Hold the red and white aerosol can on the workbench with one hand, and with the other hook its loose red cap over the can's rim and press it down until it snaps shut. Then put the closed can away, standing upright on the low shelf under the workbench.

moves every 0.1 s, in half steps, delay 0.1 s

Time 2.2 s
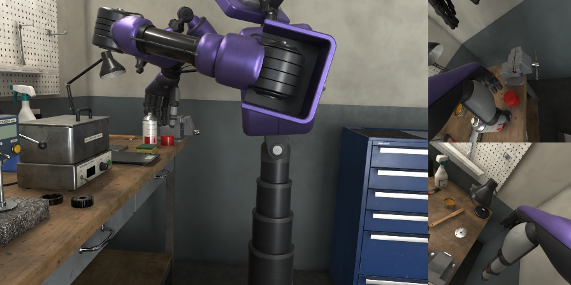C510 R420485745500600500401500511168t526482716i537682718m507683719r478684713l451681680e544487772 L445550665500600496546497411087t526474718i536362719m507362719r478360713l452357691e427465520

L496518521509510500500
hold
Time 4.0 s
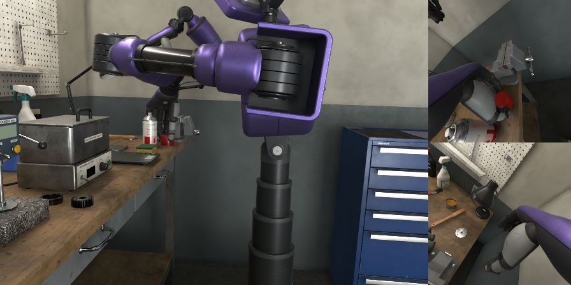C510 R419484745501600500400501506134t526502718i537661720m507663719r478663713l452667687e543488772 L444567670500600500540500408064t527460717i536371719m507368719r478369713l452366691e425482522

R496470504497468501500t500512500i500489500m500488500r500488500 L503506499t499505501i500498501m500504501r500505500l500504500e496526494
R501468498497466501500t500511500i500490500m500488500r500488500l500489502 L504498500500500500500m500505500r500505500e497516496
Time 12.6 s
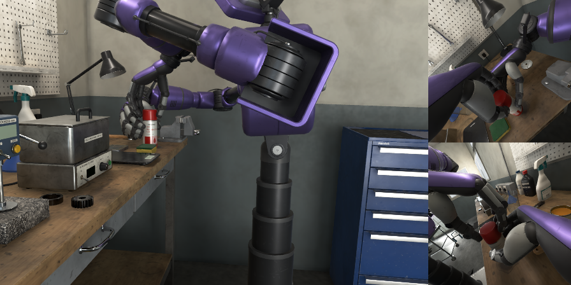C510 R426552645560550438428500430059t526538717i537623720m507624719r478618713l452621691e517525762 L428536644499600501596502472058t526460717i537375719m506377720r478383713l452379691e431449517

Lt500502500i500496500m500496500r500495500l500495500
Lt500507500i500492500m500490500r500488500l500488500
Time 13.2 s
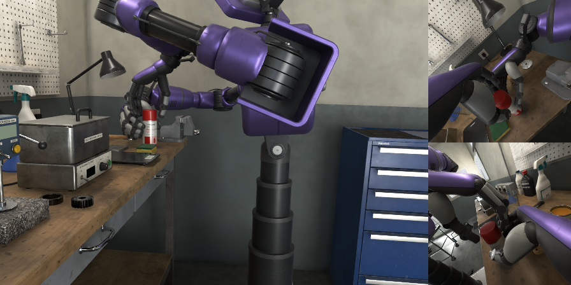C510 R425552645560550438428500430059t526539717i537623720m507624719r478618713l452621691e517525762 L428536644499600501596501472077t526470717i537366719m507367719r478366713l452362691e431449517

L502426501e505478489
L500410500m500501500e508472488
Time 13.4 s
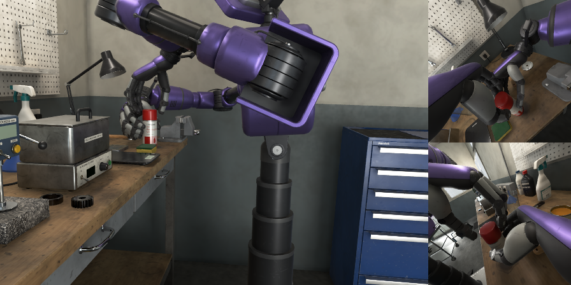C510 R426552645560550438428500430059t526539717i537623720m507624719r478618713l452621691e517525762 L428530644499600501596501472078t526470717i537366719m507366719r478366713l452362691e432447516

L496406498499498497500e508472488
L495414497e515462488
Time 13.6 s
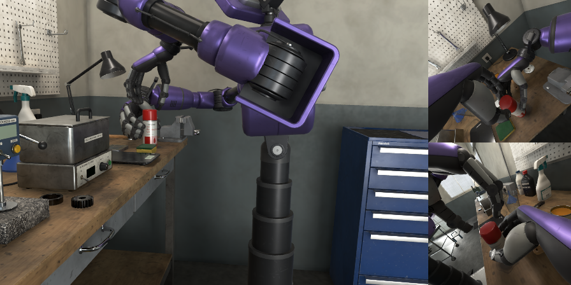C510 R426552645560550438428500430059t526539717i537623720m507624719r478618713l452621691e517525762 L427520644499600501596501472078t526470717i537366719m507366719r478366713l452362691e434443516

Rt502532492 L495432497e521454486
L499452497e513470488
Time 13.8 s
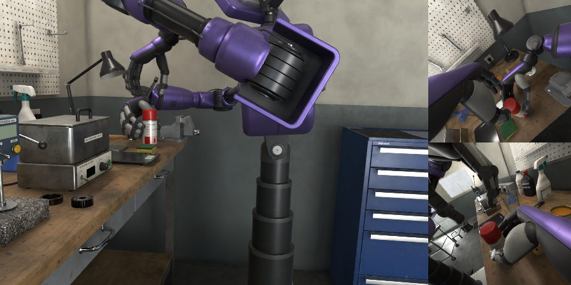C510 R426552645560550438428500430059t526538717i537623720m507624719r478618713l452621691e517525762 L426511644501600501596500473078t526470717i537366719m507367719r478366713l452362691e436437515

L499474497
hold
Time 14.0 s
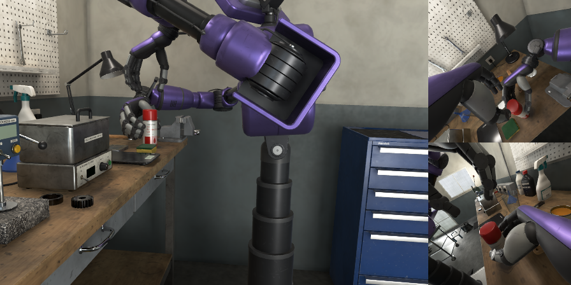C510 R426552645560550438428500430059t526539717i537623720m507624719r478618713l452621691e517525762 L426507644501600501596500473078t526470717i537366719m507367719r478366713l452362691e439432514

hold
hold
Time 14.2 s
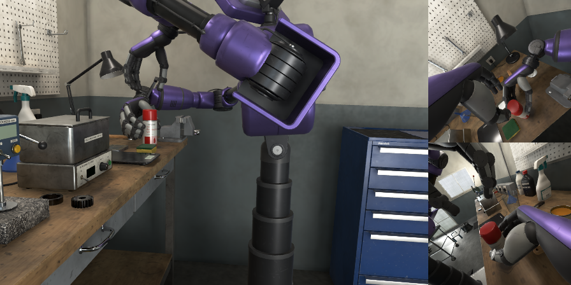C510 R426552645560550438428500430059t526539717i537623720m507624719r478618713l452621691e517525762 L426507644501600501596500473078t526470717i537366719m507367719r478366713l452362691e439431514

L504498500
R503488499e479524483 L504490500e479532503
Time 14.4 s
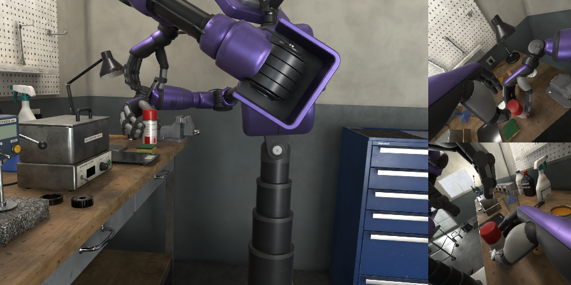C510 R426552645560550438428500430059t526539717i537623720m507624719r478618713l452621691e517525762 L426507644500600501596500473078t526470717i537366719m507367719r478366713l452362691e439431513

R503474499e481532475 L504474500e466546505
R503456499e480526470 L503460499e464544509
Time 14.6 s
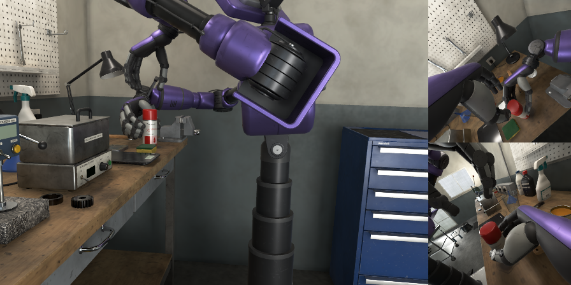C510 R426551645560550438428500431059t525539717i537623720m507624719r478618713l452621691e517526762 L426506644500600501596500473078t526470717i537366719m507367719r478366713l452362691e438433514

R503444499e474518467 L503448499e470536510
R503444499e472514466 L504448500e477530511
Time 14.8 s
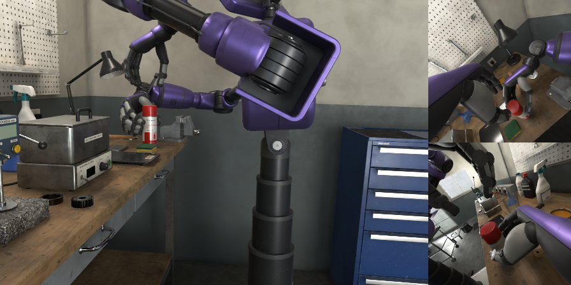C510 R426546645560550437428500431059t525539717i537623720m507624719r478618713l452621691e517527761 L426500644500600501596501473078t526470717i537366719m507367719r478366713l452362691e435435515

R502452501e471508468 L504458500e480522508
R502458501e471504468 L504464502e483514507
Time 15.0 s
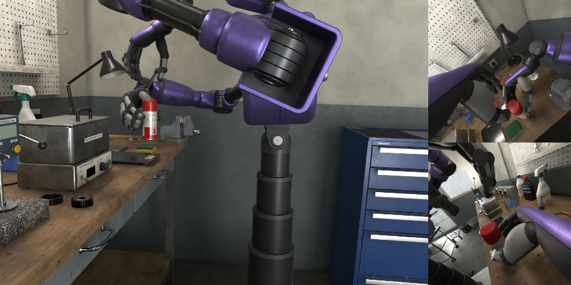C510 R426540645559551437428500431059t525539717i537623720m507624719r478618713l452621691e517527759 L426495644500600502596500473078t526470717i537366719m507367719r478366713l452362691e434437516

R503458499e471500468 L504462500e485512508
R504454497e471498468 L504458500e487510507
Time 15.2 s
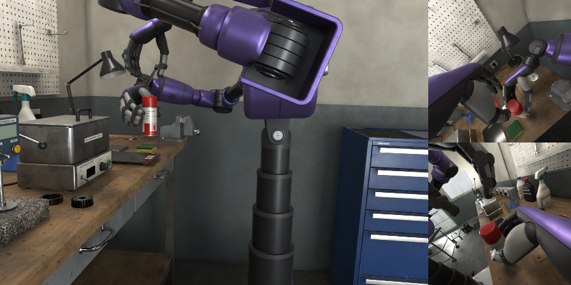C510 R425536645560550437428500431059t525539717i537623720m507624719r478618713l452621691e517526757 L426491644500600501596500473078t526470717i537366719m507367719r478366713l452362691e433437517

R503456499e471498468 L503460499e487512507
R503458499e471502465 L503462499e487518509
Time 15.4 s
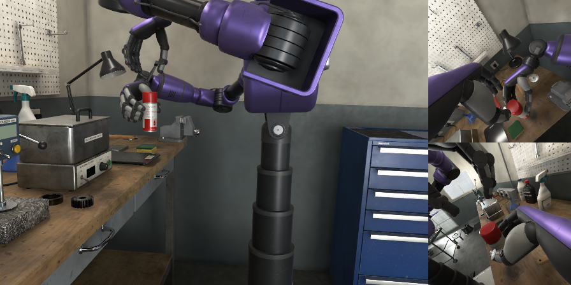C510 R426532645560550437428500431059t525539717i537623720m507624719r478618713l452621691e517525755 L426486644500600501596500473078t526470717i537366719m507367719r478366713l452362691e432436518

R503462499e472504463 L502464501e488524510
R503470499e472508461 L502472501e487530512
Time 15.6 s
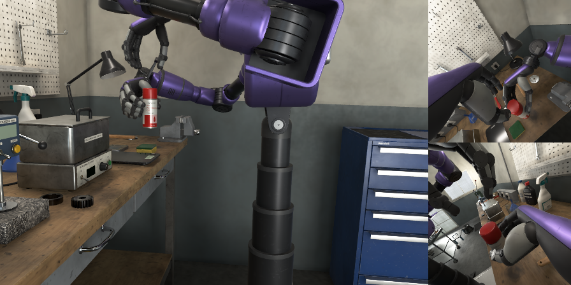C510 R426527645560550437428500431059t525539717i537623720m507624719r478618713l452621691e517524754 L426482644500600501596500473078t526470717i537366719m507367719r478366713l452362691e431436519

R503484499e472518461 Le489544512
Re471522468
